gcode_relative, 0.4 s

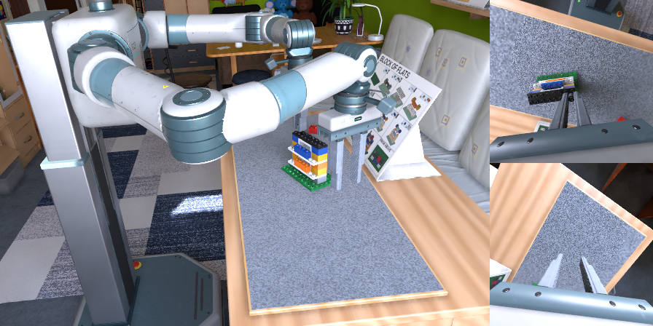R 611 -435 162, 0 1 -100, -91 -40 0, 43. L 575 -95 156, 1 0 -100, -40 92 0, 14. Base. Camera 360 -1202 630, 4 88 -47, 100 -8 -6

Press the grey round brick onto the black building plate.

T2 G91 G1 X-1.5 Y3.5 Z0.0 A0.0 B0.0 C0.0 S0.0
